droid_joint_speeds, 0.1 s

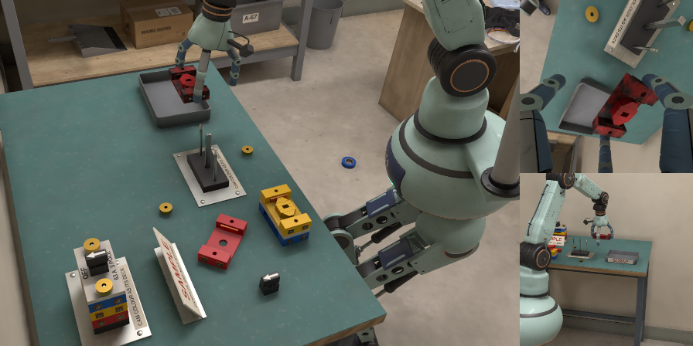R joints 0 16 94 5 51 -23, 523 16 140, 16 7 -98, 92 35 18, 120, tips 0 -72 147, 59 31 148, -58 30 149. Torso joints 215. Camera 505 1014 796, -9 -73 -68, -100 5 9

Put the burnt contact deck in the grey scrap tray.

[0.43, 0.23, -0.36, 0.15, 0.17, -0.47, 0.26, 0.000, 0.000, 0.000, 0.000, 0.000, 0.000, 0.000, 0.000, 0.000, 0.000]
